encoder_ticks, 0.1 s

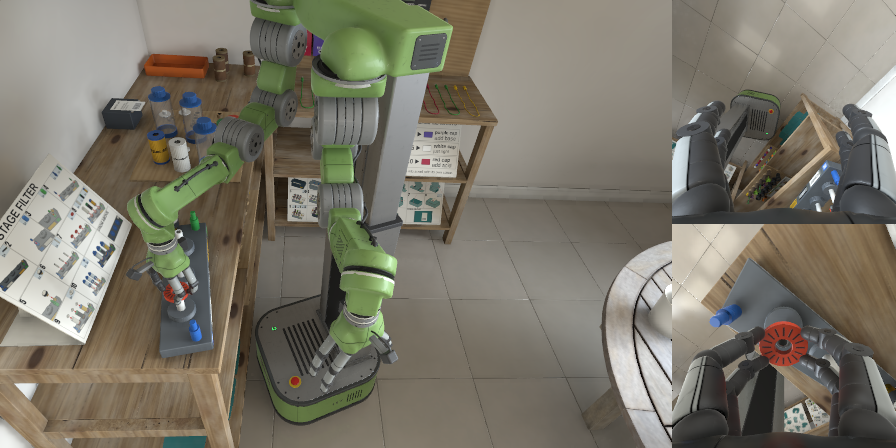R joints -42 11 61 25 41 -120 144, 461 145 126, 0 0 -100, 49 -87 0, 39, tips 19 -28 146, 18 27 146, -18 26 146, -18 -27 146. L joints 73 -43 96 65 106 164 -135, 180 511 221, 0 0 -100, 98 20 0, 126, tips 18 74 147, 18 -74 147, -18 -74 147, -18 74 147. Torso joints 831. Base. Camera 431 861 965, -35 -65 -68, -91 41 8
1571,2171,2746,2334,2513,682,3682,39,19,-28,146,18,27,146,-18,26,146,-18,-27,146,2874,1557,3144,2783,3257,3909,511,126,18,74,147,18,-74,147,-18,-74,147,-18,74,147,831,0,0,2048

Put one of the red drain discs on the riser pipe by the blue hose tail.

1572,2170,2741,2336,2509,689,3678,24,19,-17,144,20,11,141,-16,11,142,-16,-10,141,2874,1557,3144,2784,3257,3909,510,126,18,74,147,18,-74,147,-18,-74,147,-18,74,147,831,0,0,2048
